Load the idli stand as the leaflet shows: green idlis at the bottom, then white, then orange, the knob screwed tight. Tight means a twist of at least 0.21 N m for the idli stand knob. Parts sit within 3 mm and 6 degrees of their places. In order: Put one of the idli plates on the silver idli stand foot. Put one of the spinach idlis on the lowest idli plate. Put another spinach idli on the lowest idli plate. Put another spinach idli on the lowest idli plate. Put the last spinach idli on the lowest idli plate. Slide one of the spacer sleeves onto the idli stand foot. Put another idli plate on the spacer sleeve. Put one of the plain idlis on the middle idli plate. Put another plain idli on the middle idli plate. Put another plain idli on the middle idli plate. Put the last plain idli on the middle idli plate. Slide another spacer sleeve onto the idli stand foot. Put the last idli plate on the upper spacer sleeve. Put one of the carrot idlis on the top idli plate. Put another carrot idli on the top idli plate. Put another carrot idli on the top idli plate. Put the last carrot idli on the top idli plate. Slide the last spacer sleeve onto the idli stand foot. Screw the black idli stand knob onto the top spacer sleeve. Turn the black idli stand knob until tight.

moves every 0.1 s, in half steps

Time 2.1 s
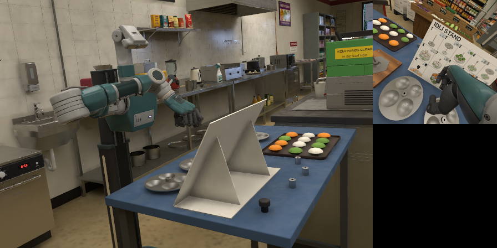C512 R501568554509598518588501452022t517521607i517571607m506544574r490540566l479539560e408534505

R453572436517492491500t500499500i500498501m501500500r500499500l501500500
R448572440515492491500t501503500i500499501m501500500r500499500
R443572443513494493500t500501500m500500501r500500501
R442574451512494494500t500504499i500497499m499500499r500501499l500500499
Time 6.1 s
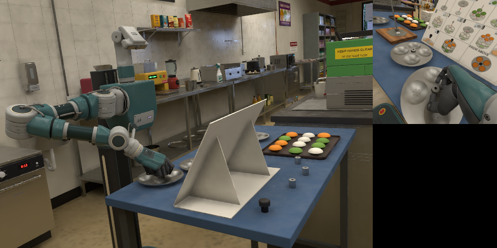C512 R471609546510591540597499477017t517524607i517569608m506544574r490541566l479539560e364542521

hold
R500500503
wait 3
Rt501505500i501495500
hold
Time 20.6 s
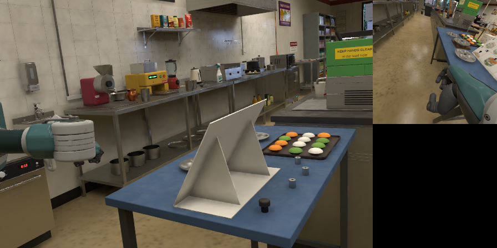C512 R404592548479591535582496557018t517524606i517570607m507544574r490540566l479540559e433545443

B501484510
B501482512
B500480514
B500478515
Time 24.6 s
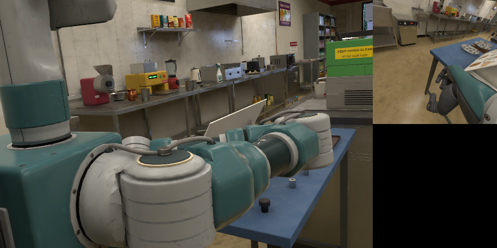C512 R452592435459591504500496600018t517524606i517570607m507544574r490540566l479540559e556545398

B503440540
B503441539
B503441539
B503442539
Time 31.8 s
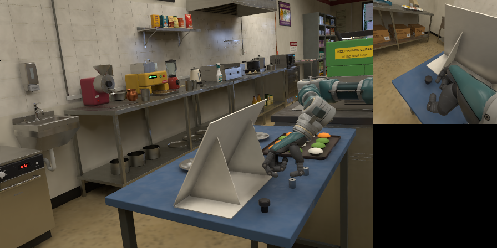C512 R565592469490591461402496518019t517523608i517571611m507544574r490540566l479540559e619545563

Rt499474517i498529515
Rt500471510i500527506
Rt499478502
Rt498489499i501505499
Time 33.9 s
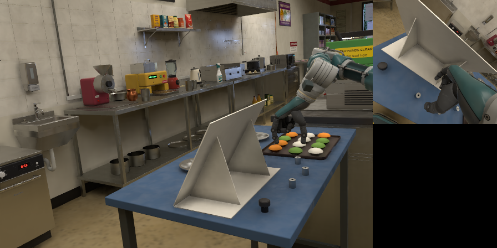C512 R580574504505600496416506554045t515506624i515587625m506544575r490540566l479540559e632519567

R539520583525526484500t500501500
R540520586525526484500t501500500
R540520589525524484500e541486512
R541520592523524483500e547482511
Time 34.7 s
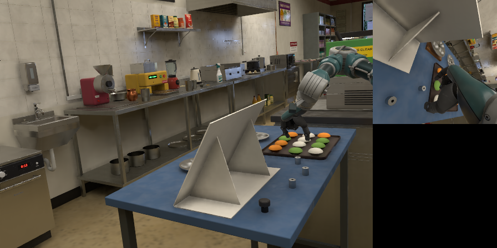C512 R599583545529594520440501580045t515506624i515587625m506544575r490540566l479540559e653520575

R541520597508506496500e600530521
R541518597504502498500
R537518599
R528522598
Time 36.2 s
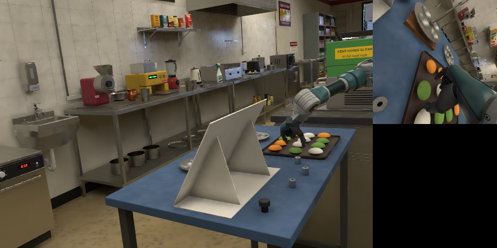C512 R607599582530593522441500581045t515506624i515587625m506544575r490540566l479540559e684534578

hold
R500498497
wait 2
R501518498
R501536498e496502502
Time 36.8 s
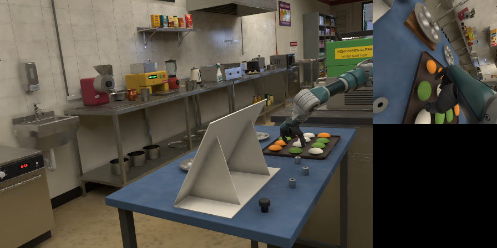C512 R607601582530593522441500581045t515506624i515587625m506544575r490540566l479540559e684535578

R501538496e493504502
R500528497
R501518496
hold
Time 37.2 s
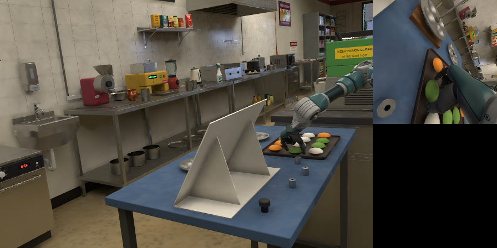C512 R607607582531593522441500581045t515506624i515587625m506544575r490540566l479540559e682536579

hold
hold
Rt500505500i500494500
Rt500510500i500488500
Rt500511500i500488500
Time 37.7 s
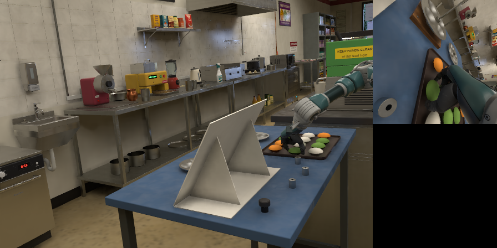C512 R607607582530593522441500581034t515512625i515579625m506544575r490540566l479540559e682536579

Rt500510500i500495500
Rt499500500m500500499
Rt500501500i500496500m500500497r500501498l500500498
R501492498t500502499i500494499r500500497
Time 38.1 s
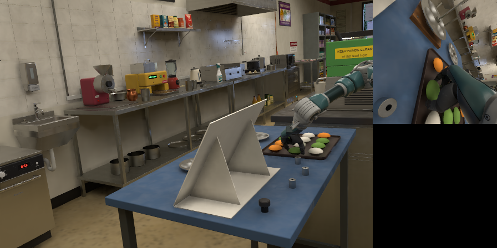C512 R607607582530593522441500581034t515512625i515578626m506544573r490540565l479540558e682536579

R501480498t501504499m500500497r500500497l500500497
R500468497t500505500m500500497r500500497
R500460497m500500497
R500466497i501496500r500501498l500500499
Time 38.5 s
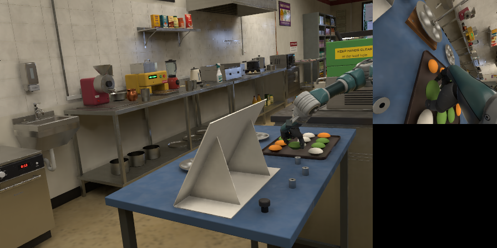C512 R607600582530593522441500581034t515512625i515577625m506544569r490540562l479540556e683534578

R500482497
hold
R501498498
hold
R496494505
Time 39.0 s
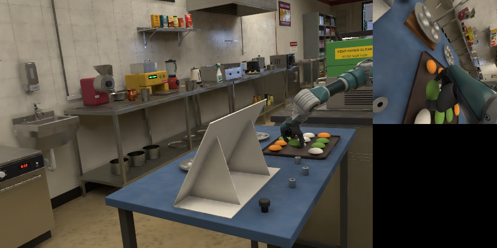C512 R607599582530593522441500581034t515512625i515578625m506544569r490541561l478540555e684534578

R487484520
R476474542
R465464562
R455454569500498500500
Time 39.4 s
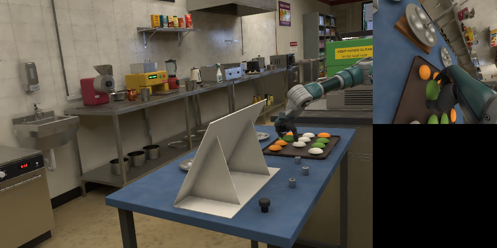C512 R602595591531593522441500581034t515512625i515578625m506544568r490541561l478540555e682532578

R441444563502496501500e467472500
R431438548502494501500
R422434529
R417434512502496501500
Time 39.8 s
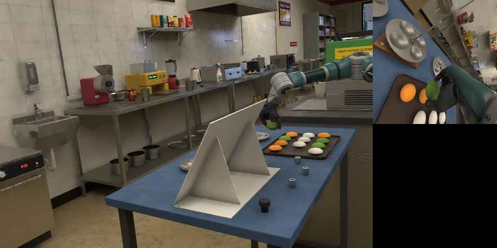C512 R588582603530593523439500579034t515512625i515578625m506544568r490541561l478540555e671526578

R414434500502494501500
R413436491502494501500
R413436486502494501500
R412438483
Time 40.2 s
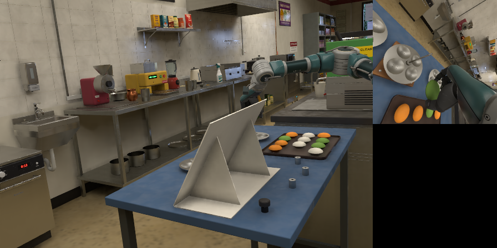C512 R568568602529593524435500576034t515512625i515578625m506544568r490541561l478540555e654519575

R411438485500494500500
R410438489500494500500t501505500i500496500
R411440495502494501500
R413458501502494501500
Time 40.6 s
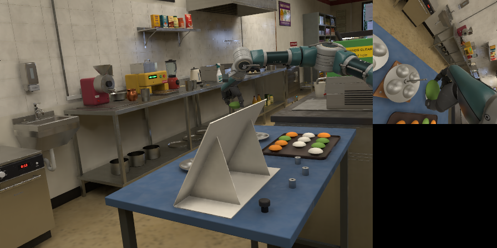C512 R548555601528593525432501574033t516513625i515578625m506544568r490541561l478540555e635514567

R419490511502494501500
R435534516
R460576510502496501500
R481600505502496501500
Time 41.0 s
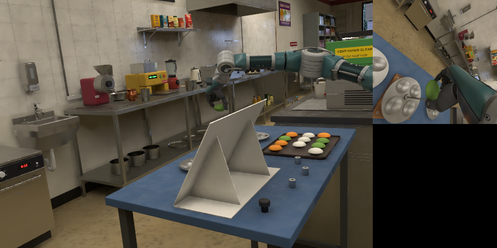C512 R534561603528593526430501571033t516513625i515578626m506544568r490541561l478540555e621520560

R492608504500496503500
R496606499500496503500
R498600496
R500588497
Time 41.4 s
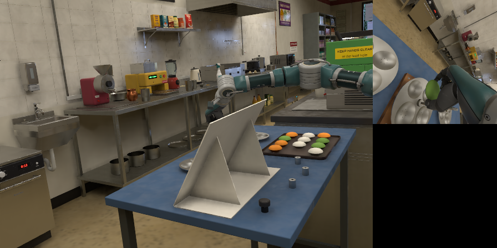C512 R532584604526593526428500570033t516513625i515578626m506544568r490541561l478540555e620530563

R500576497
R501556496
R501536496
R502518497
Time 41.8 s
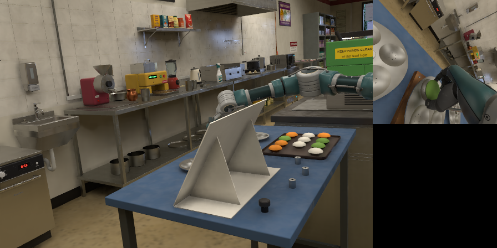C512 R532597604526593527428500570033t516513625i515578626m506544568r490541561l478540555e619536563

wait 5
R502498497
hold
hold
hold
Rt499502500i500497500
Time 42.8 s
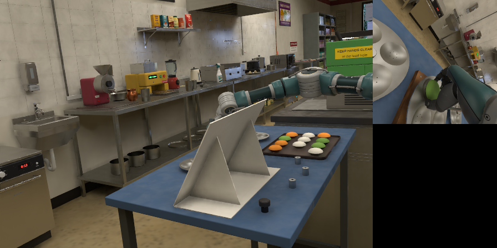C512 R532598604526593527428500570033t516513625i515578626m506544568r490541561l478540555e620537563

Rt499500500i500499500
Rt500499500i500501500
Rt500498500i500502500
Ri500503500
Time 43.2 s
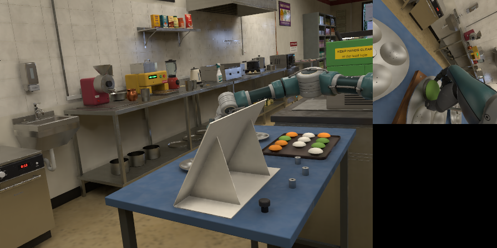C512 R532598604526593527428500570036t515511625i515580626m506544568r490541561l478540555e620537563

Rt500497500i500503500
Rt500495500i500507500m500500502r500500502l500500502
Rm500500504r500499503
Rm500500504
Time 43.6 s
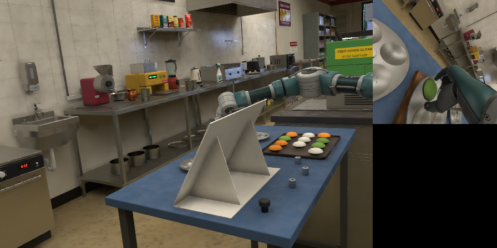C512 R532598604526593527428500570044t515506625i515587626m506544571r491540563l478540557e619537563

Rm500500503r500500502l500500502
Rm500500502r500500502
hold
R502486497r500500502l501500501
R502466497l501499501
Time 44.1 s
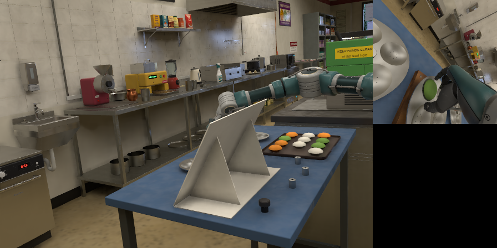C512 R532597604526593527428500570045t515506625i515587626m506544574r491540565l478540559e620536563

R498442493
R492422484499502502500
R487416467496504505500
R491422450494508508500
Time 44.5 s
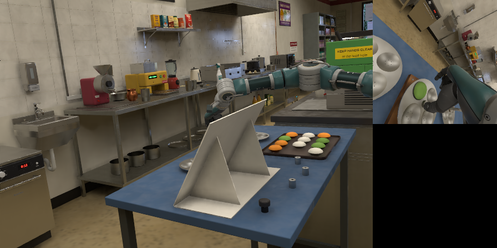C512 R530583601524594525429499571045t515506625i515587626m506544574r491540566l479539560e620529562

R520444447491510511500
R566472463490512513500
R602492482489514514500
R614500492489514514500e614492552
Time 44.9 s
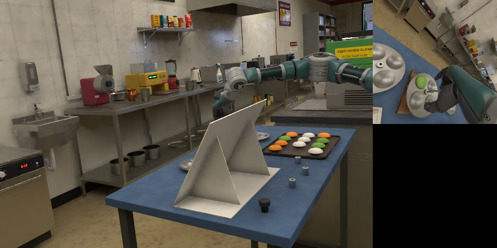C512 R542575592517597517436497577045t515506625i515587626m506544574r491540566l479539560e634523569

R613504494488514516500e616498543
R610508494486514515500
R609510496486514515500
R611510497487516513500
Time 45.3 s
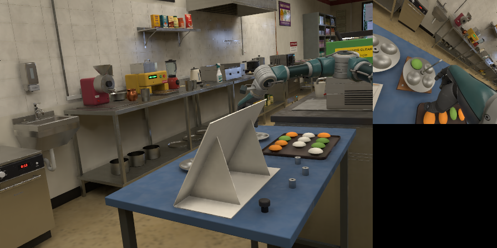C512 R565576591506600507444497583045t515506625i515587626m506544574r491540566l479539560e660525577

R612512498487514513500
R611514500487512513500
R611518500490512513500
R610520498491512511500
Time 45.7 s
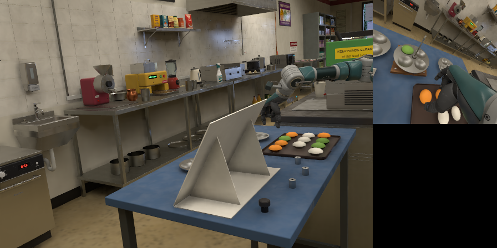C512 R589579591495600500453498588045t515506625i515587626m506544574r491540566l479539560e687532577

R607522499492508507500
R604524499
R601530500
R600538501
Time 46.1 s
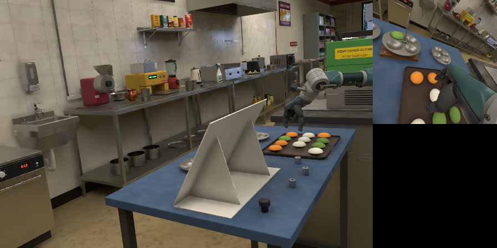C512 R612585592492600497456499590045t515506625i515587626m506544574r491540566l479539560e710541569

R596546500
R589552503e582540437
R575548504
R556538503
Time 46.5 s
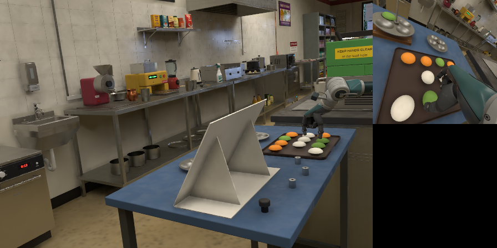C512 R629594592492600497456500590045t515506625i515587626m506544574r491540566l479539560e728549556

R538526499
hold
hold
hold
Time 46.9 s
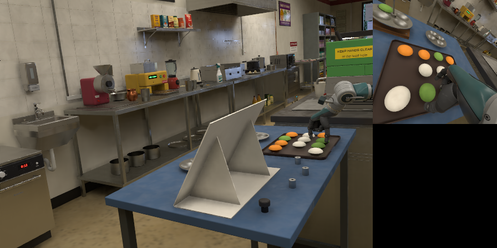C512 R636599593492600497456500590045t515506625i515587626m506544574r491540566l479539560e732550552

hold
hold
R498500499
hold
hold
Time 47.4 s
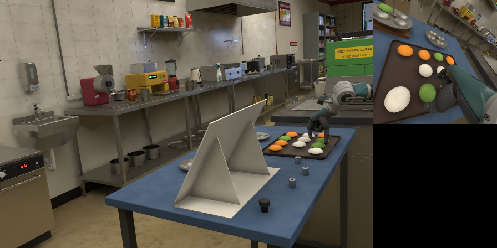C512 R635599593492600497456500590045t515506625i515587626m506544574r491540566l479539560e731550553

hold
R500518497
R500536497
R498538499
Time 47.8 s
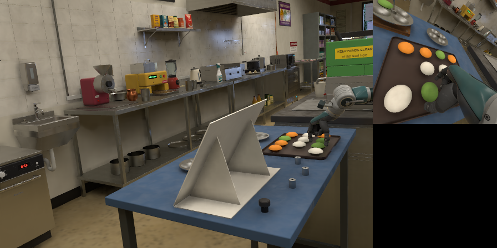C512 R635604593492600496456500590045t515506625i515587626m506544574r491540566l479539560e731550553

R500530500
R500518497
hold
hold
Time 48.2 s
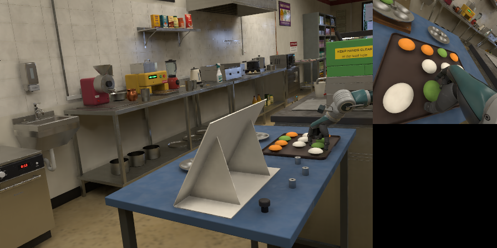C512 R635607593492600496456500590045t515506625i515587626m506544574r491540566l479539560e731549553

hold
Ri500498500
Rt500505500i500493500
Rt500509500i500489500
Ri500489500
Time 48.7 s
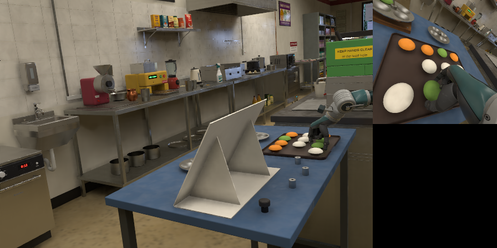C512 R635607593492600496456500590035t515511625i515578626m506544574r491540566l479539560e731549553

Rt500508500i500495500
Rt500499499
R501496498t500501499i501496499m500500498r499500498l500501498
R501486498t500503499i501493499m500500497r500500497l500500498
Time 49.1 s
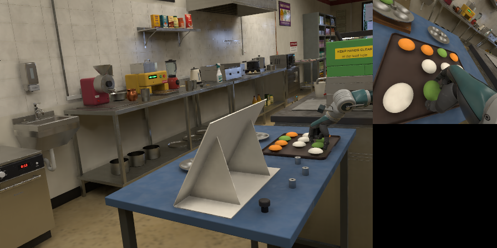C512 R635607593492600496456500590035t515511624i515576625m506544573r490540565l479539558e731549553

R500474497t500505500m500500497r500500497l500500497e504508495
R500462497i500496500m500500497r500500497l500500498e504508495
R500460497m500500497l500501498e504508495
R500474497r500501498e505502496
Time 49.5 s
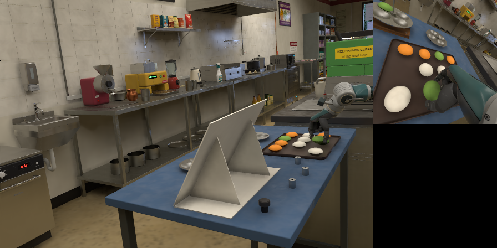C512 R635599593492600497456500590034t515511624i515576626m506544569r490540562l479540556e732551553

hold
hold
hold
R480494503
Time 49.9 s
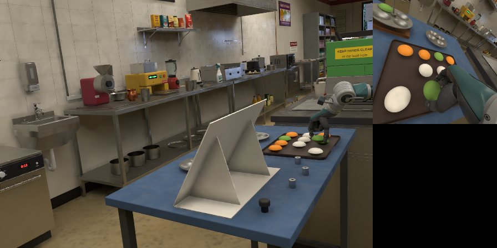C512 R635599593492600497456500590034t515511624i515576626m506544568r490541561l479540555e732550553

R460488510500502500500
R435482516500510500500
R418478518500518500500
R408476518501524498500
